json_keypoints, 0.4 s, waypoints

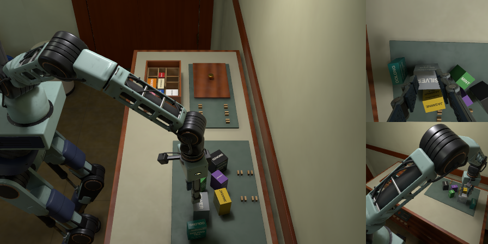R 573 -264 136, 3 1 -100, -28 96 0, 39. Base. Camera 528 -906 1077, 1 71 -71, 100 -1 1
{"arm": {"points": [569.1, -265.4, 255.9, 581.3, -292.0, 135.9, 564.9, -235.8, 136.1]}, "base": [0.0, 0.0, 0.000]}

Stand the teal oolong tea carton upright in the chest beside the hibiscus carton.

{"arm": {"points": [582.5, -334.2, 235.6, 588.7, -363.6, 115.8, 577.5, -306.2, 115.4]}, "base": [-0.2, 0.1, 0.000]}
